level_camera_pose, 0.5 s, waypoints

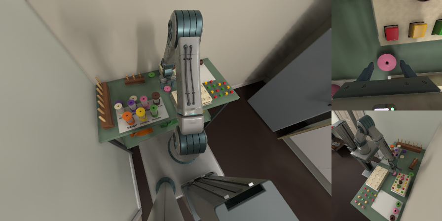R 12 698 601, 0 100 0, 94 0 33, 74. Base. Camera 733, 0 88 48, 100 0 0
R503674400500600500594500533074 B500500500

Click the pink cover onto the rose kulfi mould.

R503680400
